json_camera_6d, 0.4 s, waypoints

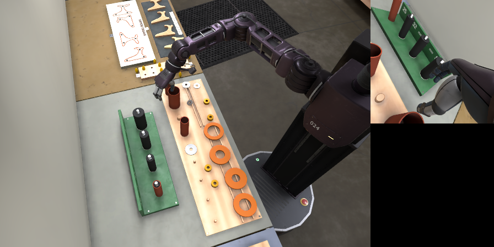R -83 -127 1107, -1 53 85, -76 55 -35, 54, tips 13 6 104, 20 73 106, 5 72 106, -8 34 55, -18 33 50. Base. Camera 1028, 1 -52 -85
{"arm": {"position": [-0.083, -0.127, 1.107], "rotation": [0.652, 0.649, -0.393, -0.758, 0.549, -0.351], "gripper": 0.054, "thumb": [0.013, 0.006, 0.104], "index": [0.020, 0.073, 0.106], "middle": [0.005, 0.072, 0.106], "ring": [-0.008, 0.034, 0.055], "little": [-0.018, 0.033, 0.050]}, "base": [0.000, 0.000, 0.000]}

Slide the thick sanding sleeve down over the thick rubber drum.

{"arm": {"position": [-0.077, -0.224, 1.189], "rotation": [0.653, 0.649, -0.391, -0.758, 0.551, -0.349], "gripper": 0.054, "thumb": [0.013, 0.006, 0.104], "index": [0.020, 0.072, 0.105], "middle": [0.005, 0.072, 0.106], "ring": [-0.008, 0.034, 0.055], "little": [-0.018, 0.033, 0.050]}, "base": [0.000, 0.000, 0.000]}
